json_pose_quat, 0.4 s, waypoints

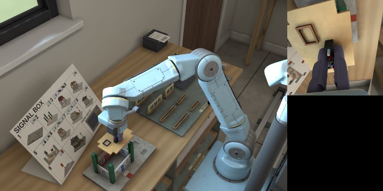R 415 337 195, 0 -1 -100, -100 0 0, 11. Base. Camera -74 863 1062, 43 -60 -68, -82 -58 0
{"arm": {"position": [0.415, 0.337, 0.195], "rotation": [0.002, 0.706, -0.708, 0.003], "gripper": 0.011}, "base": [0.000, 0.000, 0.000]}

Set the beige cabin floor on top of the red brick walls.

{"arm": {"position": [0.417, 0.357, 0.168], "rotation": [0.000, 0.706, -0.708, 0.002], "gripper": 0.007}}
